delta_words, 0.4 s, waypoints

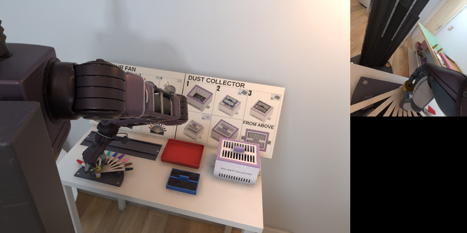R -252 687 670, 1 100 0, -67 1 -74, 12, tips 13 20 90, 15 54 91, 6 36 62, -8 34 55, -18 33 50. Base. Camera 722, 3 55 84, 100 -5 0

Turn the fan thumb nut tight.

R right 2 away 1 cw 51 close 12t501508498i501493497m500500495r500500496l501501496 B500500500
